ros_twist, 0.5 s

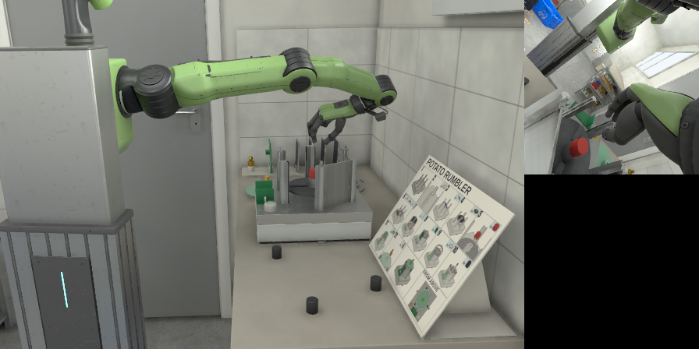R 333 -566 1040, 33 36 -87, -22 93 30, 22, tips 15 28 124, 24 65 125, 6 65 125, -10 40 66. Base. Camera -1049 -540 1360, 95 10 -30, 10 -99 -2

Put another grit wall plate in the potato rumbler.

twist: {linear: {x: 0.000, y: 0.000, z: 0.000}, angular: {x: 0.00, y: 0.00, z: 0.00}}
gripper: {position: 0.022}
thumb: {thumb_x: 0.000, thumb_y: 0.000, thumb_z: 0.000}
index: {index_x: 0.000, index_y: 0.000, index_z: 0.000}
middle: {middle_x: 0.000, middle_y: 0.000, middle_z: 0.000}
ring: {ring_x: 0.000, ring_y: 0.000, ring_z: 0.000}
cmd_vel: {linear: {x: 0.279, y: 0.015}, angular: {z: 0.227}}
